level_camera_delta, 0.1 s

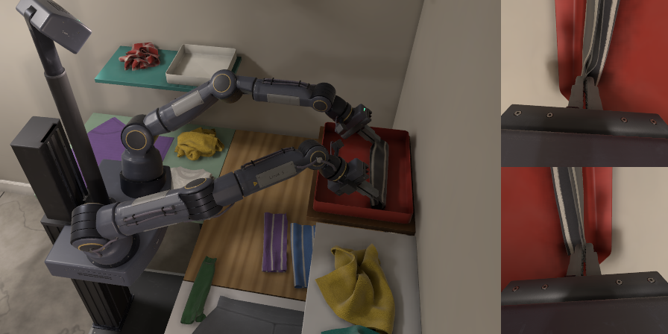R 322 971 881, 79 61 -7, 60 -79 -13, 4. L 372 970 1109, 77 62 -17, -60 79 14, 4. Base. Camera 2154, -1 70 72, 100 2 0

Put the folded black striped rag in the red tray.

R493504501501500505502 L492504502501500505501 B500500500
